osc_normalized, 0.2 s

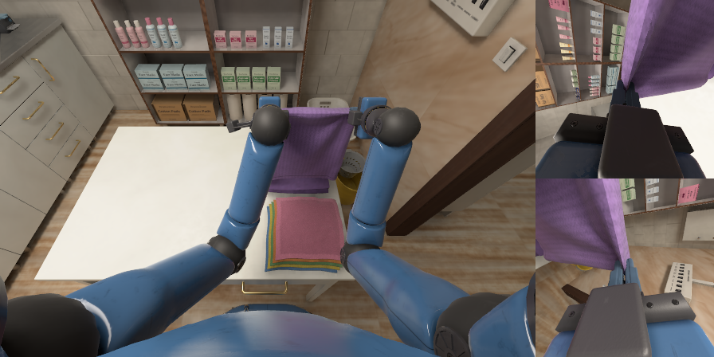R 621 -251 1205, 85 0 -53, 53 0 85, 8. L 622 -7 1206, 85 0 -53, -53 0 -85, 6. Base. Head 0 55. Camera 102 -1 1621, 57 0 -82, 0 -100 0

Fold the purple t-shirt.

[-0.006, 0.087, -0.002, 0.000, 0.000, 0.000, 0.91, 0.000, 0.087, 0.001, 0.000, 0.000, 0.000, 0.90, 0.006, -0.093, 0.003, 0.000, 0.000]
